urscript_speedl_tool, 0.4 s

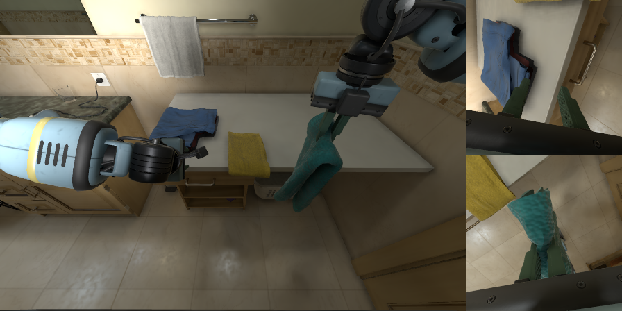R 202 214 268, 0 100 0, 94 0 -34, 10. L -159 372 352, 0 70 71, 0 71 -70, 44. Base. Head 0 46. Camera 1259, 0 71 70, 100 0 0

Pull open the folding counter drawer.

speedl(in_tool([0.000, 0.000, 0.000, 0.00, 0.00, 0.00]), a=5) # right
rq_move(243) # right
speedl(in_tool([0.000, 0.000, 0.000, 0.00, 0.00, 0.00]), a=5) # left
rq_move(154) # left
set_base([-0.009, 0.003, 0.001])
set_head([0.00, 0.00])
